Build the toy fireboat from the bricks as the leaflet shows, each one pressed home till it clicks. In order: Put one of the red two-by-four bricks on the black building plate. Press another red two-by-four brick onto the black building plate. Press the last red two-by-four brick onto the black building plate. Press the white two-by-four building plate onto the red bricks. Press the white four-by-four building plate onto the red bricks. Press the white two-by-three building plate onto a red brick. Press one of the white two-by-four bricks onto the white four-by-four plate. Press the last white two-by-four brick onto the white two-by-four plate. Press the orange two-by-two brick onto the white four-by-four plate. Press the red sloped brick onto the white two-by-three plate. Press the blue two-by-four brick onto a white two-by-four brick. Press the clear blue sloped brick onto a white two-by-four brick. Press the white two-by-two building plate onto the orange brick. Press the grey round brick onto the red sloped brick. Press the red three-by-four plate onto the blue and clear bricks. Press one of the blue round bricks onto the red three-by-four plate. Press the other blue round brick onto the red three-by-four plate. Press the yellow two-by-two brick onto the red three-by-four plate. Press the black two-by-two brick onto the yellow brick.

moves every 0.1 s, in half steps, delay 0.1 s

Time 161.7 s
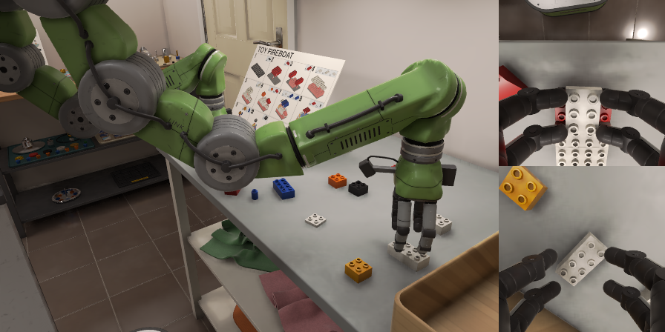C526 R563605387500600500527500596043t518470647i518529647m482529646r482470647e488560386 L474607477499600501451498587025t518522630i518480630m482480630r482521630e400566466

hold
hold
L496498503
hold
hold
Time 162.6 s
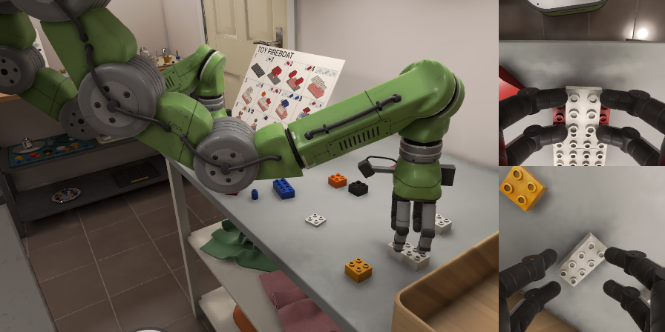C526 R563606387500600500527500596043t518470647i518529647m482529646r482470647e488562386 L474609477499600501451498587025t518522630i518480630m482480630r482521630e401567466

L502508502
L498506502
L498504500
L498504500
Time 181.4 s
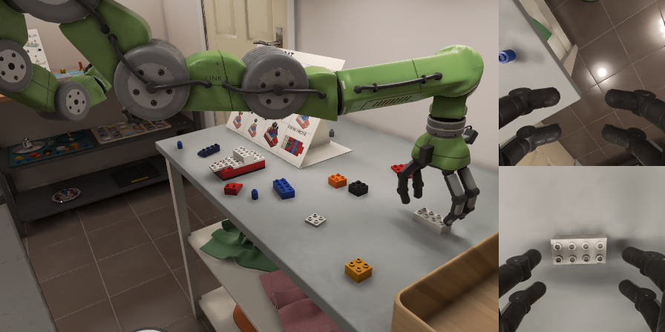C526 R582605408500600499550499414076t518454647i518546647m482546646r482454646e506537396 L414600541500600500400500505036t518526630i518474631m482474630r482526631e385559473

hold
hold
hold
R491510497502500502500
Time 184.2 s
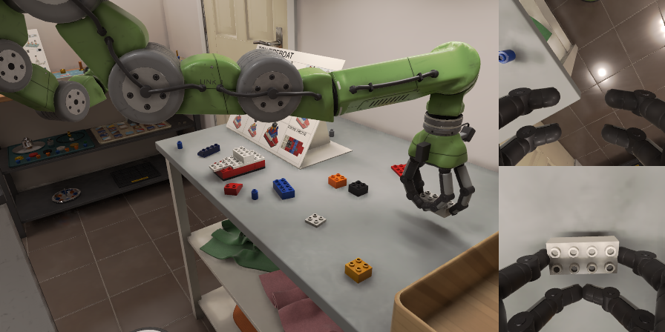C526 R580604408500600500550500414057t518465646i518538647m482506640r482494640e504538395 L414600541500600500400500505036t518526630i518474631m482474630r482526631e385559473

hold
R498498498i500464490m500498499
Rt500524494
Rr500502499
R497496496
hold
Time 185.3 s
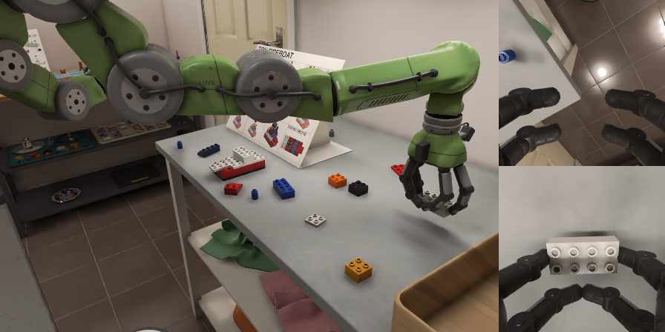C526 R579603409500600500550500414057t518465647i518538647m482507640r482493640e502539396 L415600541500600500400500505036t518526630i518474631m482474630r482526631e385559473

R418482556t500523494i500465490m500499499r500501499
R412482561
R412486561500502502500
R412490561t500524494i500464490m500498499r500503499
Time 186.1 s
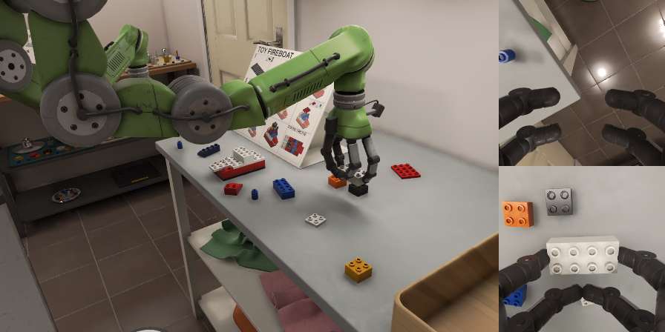C526 R544598434501600500550500413057t518465647i518538647m482507640r482493640e474548401 L414600541500600500400500505036t518526630i518474631m482474630r482526631e385559474

R412496561
R412496561
R410498561
R412498559
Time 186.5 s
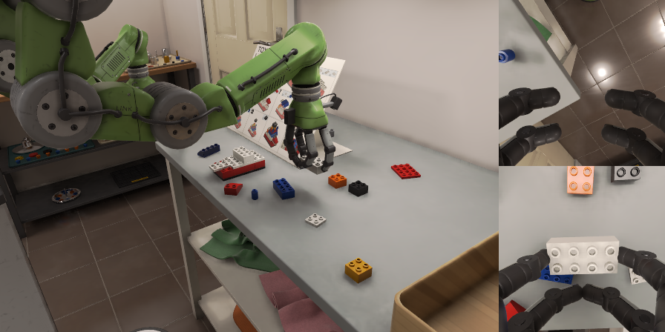C526 R525597447501600500549500413057t518465647i518538647m482507640r482493640e464550402 L414600541500600500400500505036t518526630i518474631m482474630r482526631e385559474

R412498559t501524494i499464490m500498499r500502499
R412498561502502502500
R412500561
R412500559
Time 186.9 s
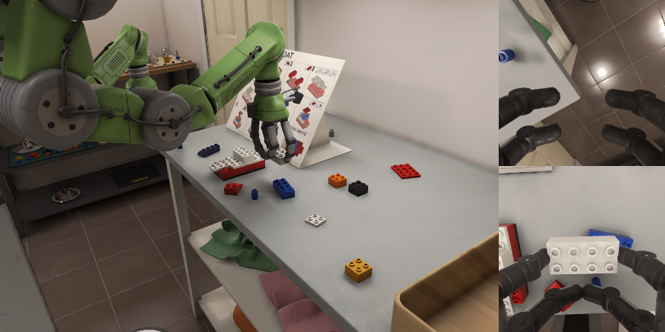C526 R506596461501600500548500412057t519465647i518538647m482507640r482493640e457551403 L414600541500600500400500505036t518526630i518474631m482474630r482526631e385559474

R416498558
R420498555
R427500548500502502500
R443504537
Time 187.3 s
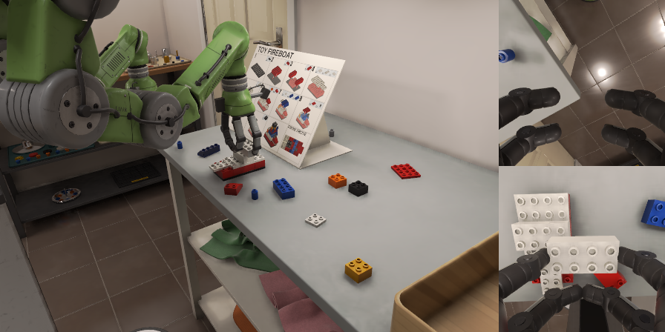C526 R487596474501600500548500412057t519465647i518538647m482507640r482493640e453552407 L414600541500600500400500505036t518526630i518474631m482474630r482526631e385559474

R461506524
R480504511
hold
hold
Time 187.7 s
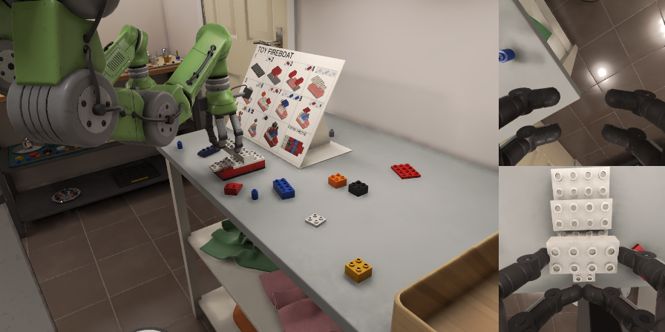C526 R478598481500600500547500412057t519465647i518538647m482507640r482493640e451553411 L414600541500600500400500505036t518526630i518474631m482474630r482526631e385559474

hold
hold
R500498498
R502498498
hold
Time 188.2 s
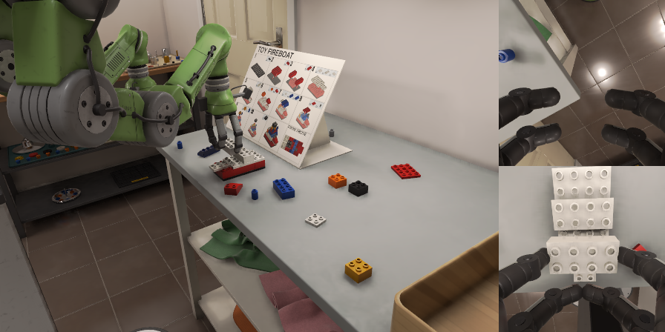C526 R478597481500600500547500412057t519465647i518538647m482507640r482493640e451553411 L414600541500600500400500505036t518526630i518474631m482474630r482526631e385559474

hold
hold
R500504498500498500500
R499512496500496500500
R500522498
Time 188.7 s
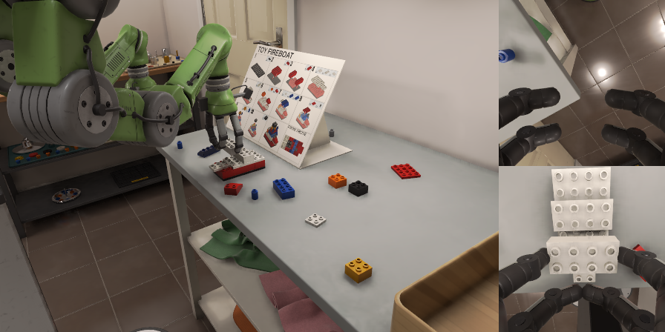C526 R478598481500600500548500412057t519465647i518538647m482507640r482493640e451553411 L414600541500600500400500505036t518526630i518474631m482474630r482526631e385559474

R500528498
R502524500
R502514500
R502506498
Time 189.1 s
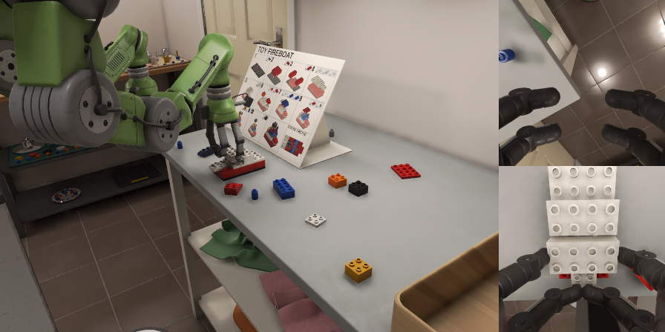C526 R479603481500600500549500413057t519465647i518538647m482507640r482493640e451556410 L414600541500600500400500505036t518526630i518474631m482474630r482526631e385559474

R500502498
R500502498t499524494i501464490
R500502498i501464490
R502504498i502464490
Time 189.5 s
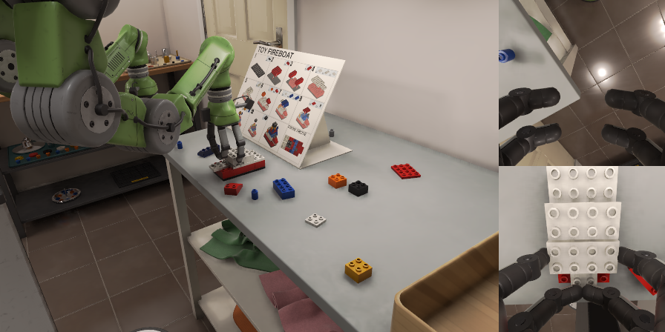C526 R479605481500600500549500413057t519465647i518538647m482507640r482493640e451557410 L414600541500600500400500505036t518526630i518474631m482474630r482526631e385559474

R500504498i502464490
R500502498i502464490
Ri502464490
Ri501464490
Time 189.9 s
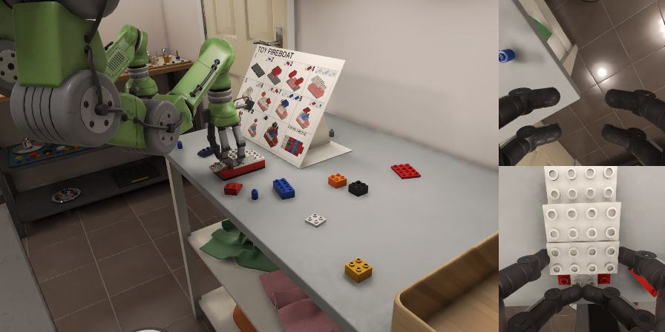C526 R479605481500600501549500413057t518465647i518538647m482507640r482493640e451557410 L414600541500600500400500505036t518526630i518474631m482474630r482526631e385559474

Ri501464490
Ri501464490
R499506496i501464490
R497512496i501464490
R497516494i501464490
R497520494i501464490
R497524494i501464490
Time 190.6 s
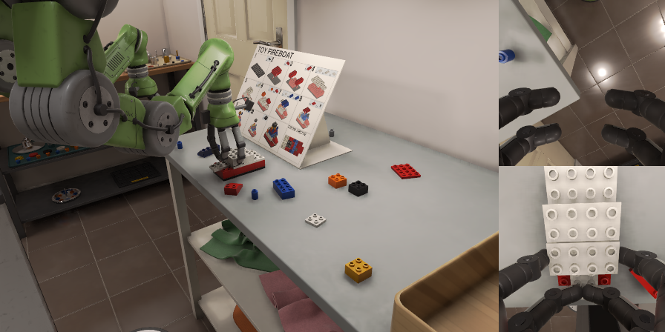C526 R479606481501600501549501413057t518465647i518538646m482507640r482493640e451557410 L414600541500600500400500505036t518526630i518474631m482474630r482526631e385559474

R497528492
R497532492
R497530492
R496530490
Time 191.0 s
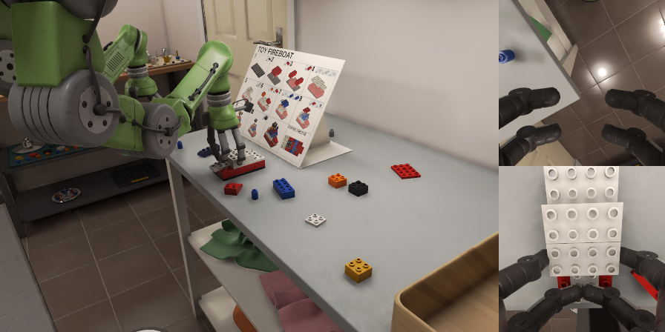C526 R479607481502600502549501413057t518466646i518539646m482507640r482493640e451558409 L414600541500600500400500505036t518526630i518474631m482474630r482526631e385559474

hold
hold
R499522492t500512498i500481498m500499500r500501500
R499516494t500499500i500499500m500499500r500501500
R499508496i500501500m500501500r500499500
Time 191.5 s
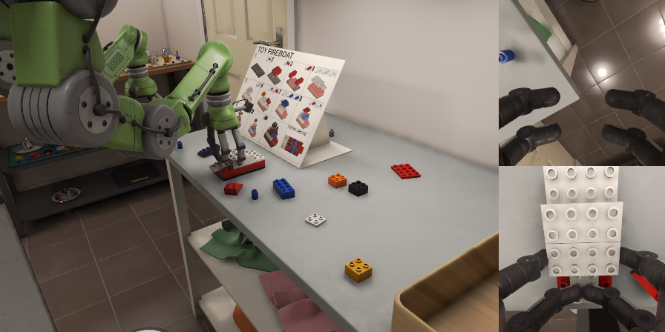C526 R479607481502600502549501413058t518465646i518539646m482507640r482493640e451558409 L414600541500600500400500505036t518526630i518474631m482474630r482526631e385560474

R500498498t500499500i500501500m500502500r500498500
R500492500t500499500i500501500m500503500r500497500
R500492500t500498500i500502500m500503500r500497500
R500492498t500492500i500508501m500517504r500483504
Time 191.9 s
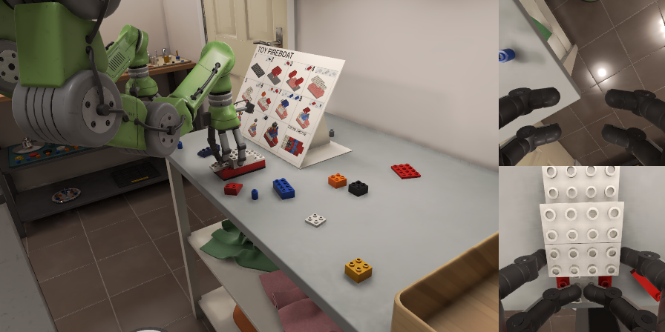C526 R479607481500600500549500413063t518462647i518541646m482509640r482491640e451558410 L414600541500600500400500505036t518526630i518474631m482474630r482526631e385560474

R500494498t500487500i500514501m500531506r500469506
R500494498i500511500m500532505r500468505
R500488498t500496500i500505500m500523503r500477503
R500472498t500501500i500499500r500488501
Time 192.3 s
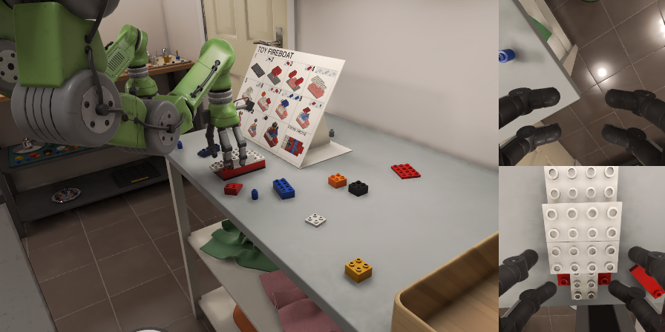C526 R479605481500600500549500413087t518450647i518553647m482538646r482462646e451557410 L414600541500600500400500505036t518526630i518474631m482474630r482526631e385559474

R503460495500502500500t500505500i500497500m500495500r500505500
R525466490500518500500t500510500i500492500m500488500r500512500
R548480482500536502500t500513500i500488500
R565490477500546502500t500512500i500488500m500495500r500505500
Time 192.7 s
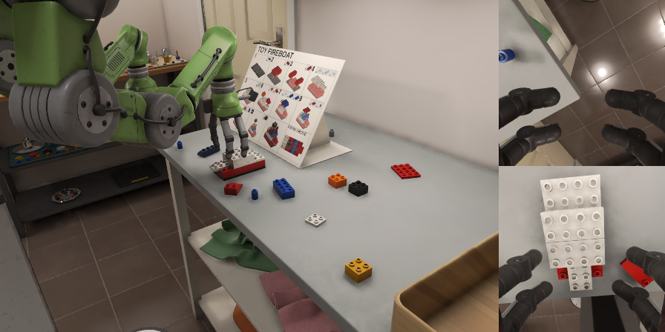C526 R483599480500600501540501408075t518457647i518548647m482536647r482464647e452554411 L414600541500600500400500505036t518526630i518474631m482474630r482526631e385559474

R575496476500550500500t500510500i500488500m500495500r500505500
R577500474498552500500t500505500i500488500
R575500474498554498500i500496499m500495499r500505499
R575500474500554498500t500510497i500487497m500484496r500516496
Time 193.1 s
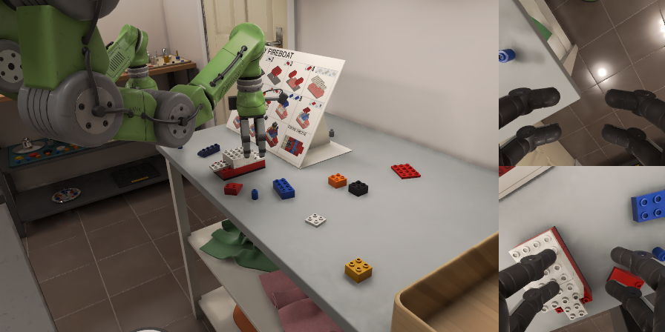C526 R499598475499600500502500400049t518469647i518534647m482531647r482469647e458554412 L414600541500600500400500505036t518526630i518474631m482474630r482526631e385559474

R575498474500552498500t500501500i500497500m500499500r500501500
R577498474500552498500m500503501r500497501
R577500474500552498500
R577504474500552500500
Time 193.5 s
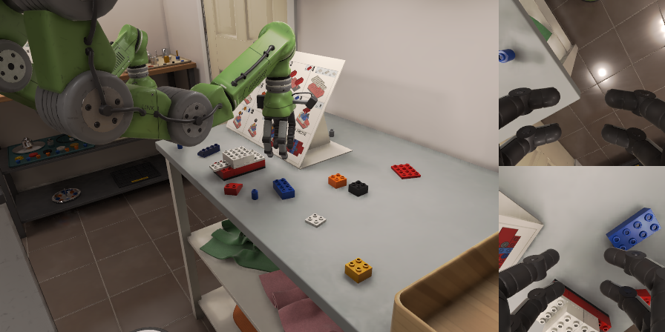C526 R516598469500600500462500407043t518471646i518529646m482527646r482473646e466554413 L414600541500600500400500505036t518526630i518474631m482474630r482526631e385559473

R575506476500554500500
R573510476500554498500
R573514476500552498500
R567518477500548498500
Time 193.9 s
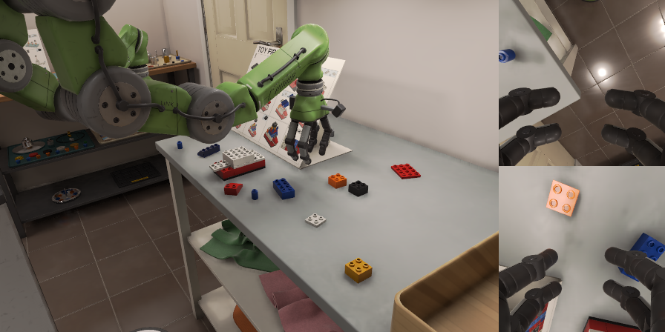C526 R533600464499600500428499430044t518470647i518530646m482529647r482471647e475554415 L414600541500600500400500505036t518526630i518474631m482474630r482526631e385559473

R559520478502544498500
R546518483502534498500
R531514489500524498500
R514506496500512498500
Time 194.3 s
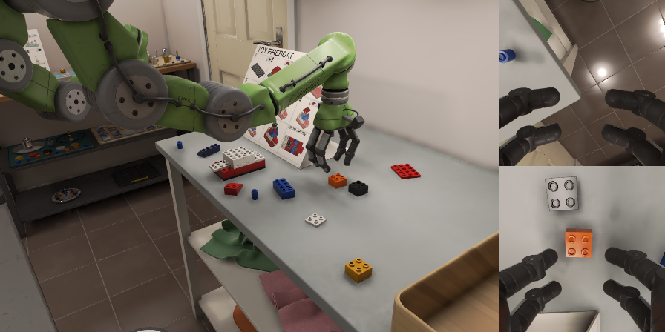C526 R545605460499600500411499455044t518470647i518530646m482529647r482471647e483553415 L414600541500600500400500505036t518526630i518474631m482474630r482526631e385559473

R502500498
hold
hold
hold
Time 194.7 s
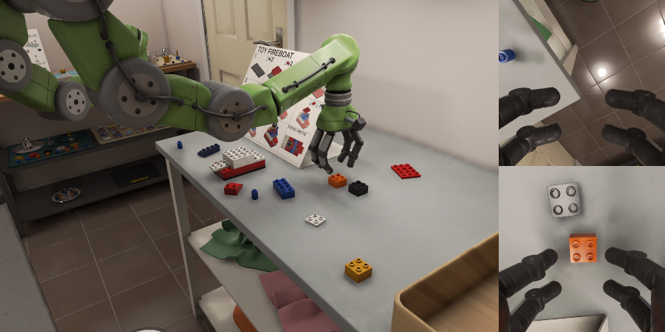C526 R546605460500600500409500458044t518470647i518530646m482529647r482471647e484553416 L414600541500600500400500505036t518526630i518474631m482474630r482526631e385559473

hold
hold
R498500498
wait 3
R494508503
R493520507
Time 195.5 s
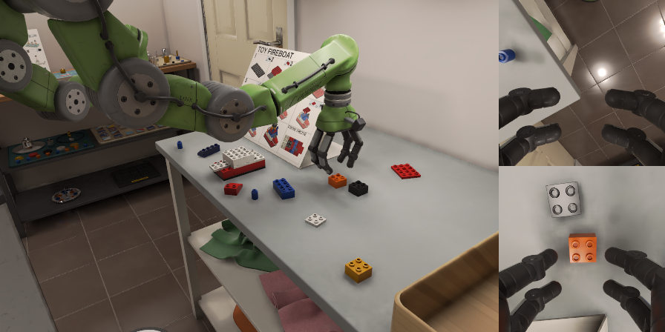C526 R546606460500600500409500458044t518470647i518530646m482529647r482471647e484554416 L414600541500600500400500505036t518526630i518474631m482474630r482526631e385559473

R495524505
R498524500
R498520498
R498514498t500503500i500497500m500497500r500503500
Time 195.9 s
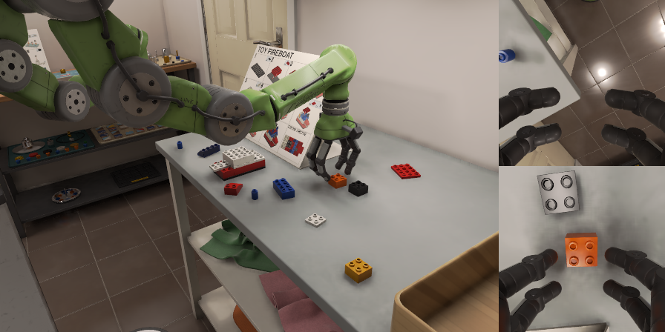C526 R545611461500600500409500458044t518470647i518530646m482529647r482471647e483555416 L414600541500600500400500505036t518526630i518474631m482474630r482526631e385559473

R498510498t500509500i500492500m500491500r500509500
R500506498t500512500i500488500m500488500r500512500
Rt500512500i500488500m500488500r500512500
Rt500509500m500488500r500512500
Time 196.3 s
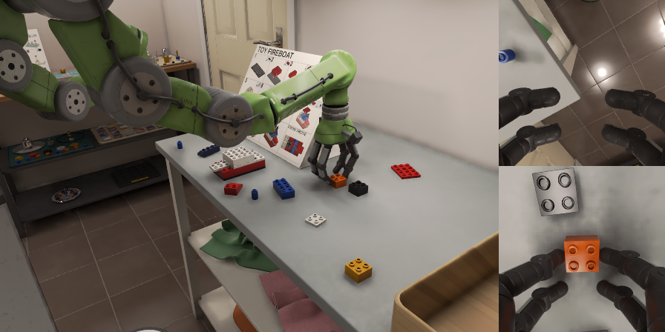C526 R545613461500600500409500458028t518479647i518523647m482521647r482479647e483556416 L414600541500600500400500505036t518526630i518474631m482474630r482526631e385559473

Rt500509496i500486495m500489495r500510495
Rt500517492i500473488m500480489r500520489
Rt500524487i500463480m500474483r500526483
Ri500465482m500480488r500520488
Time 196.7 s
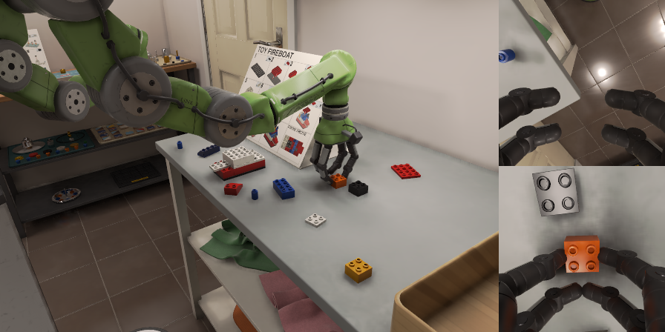C526 R545613461500600500409500457026t518480647i518522647m482506641r482494641e483556416 L414600541500600500400500505036t518526630i518474631m482474630r482526631e385559473

Rt501527487i500463481m500480489r500520489
hold
R498490500
R498482500
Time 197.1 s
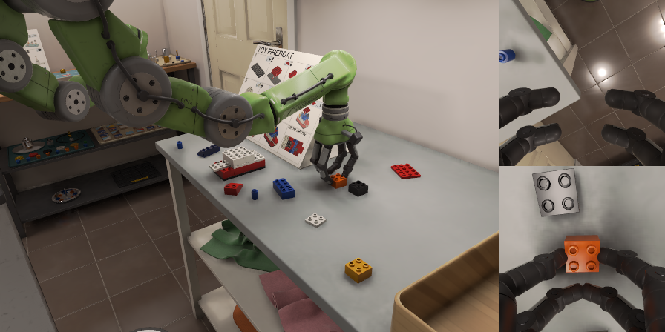C526 R545613461500600500409500458025t519480646i518521647m482505641r482495641e483556416 L414600541500600500400500505036t518526630i518474631m482474630r482526631e385559473

R500470498
R500460498
R498462498
R498470498
